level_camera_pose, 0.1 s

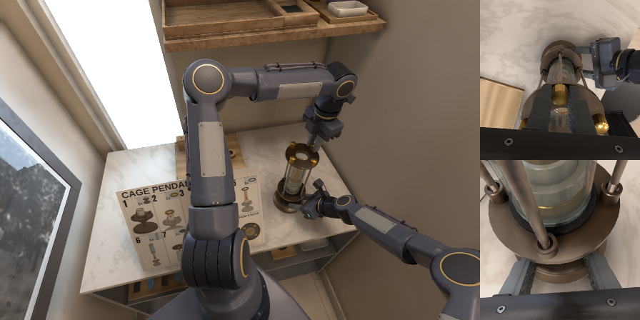R 220 774 438, -48 70 53, 74 0 68, 50. L 231 514 491, 0 100 0, 44 0 -90, 17. Base. Head 54 50. Camera 1541, 0 77 64, 100 0 0
R555693360452570553574500568050 L558628373500600500544500410017 B500500500 E500500

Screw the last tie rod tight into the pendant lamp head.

R555695359452571552573500568050 L558628373500600500544500410032 E499500
